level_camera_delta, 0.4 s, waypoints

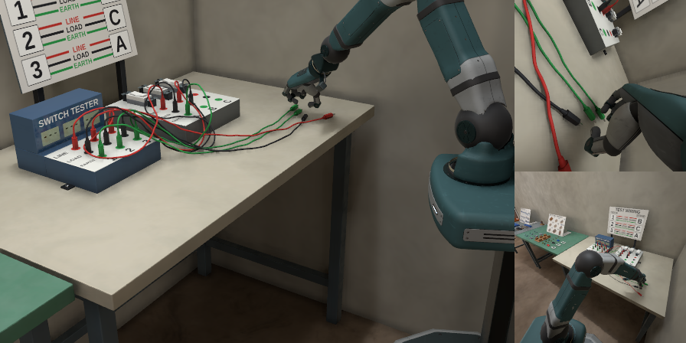R 129 642 1802, 17 93 32, -86 -2 51, 19, tips 17 23 106, 17 70 108, 7 44 74. Base. Camera 667, 0 43 90, 100 1 0

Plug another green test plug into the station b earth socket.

R480520500502495499493t500505500i501493500m500500500 B500500500
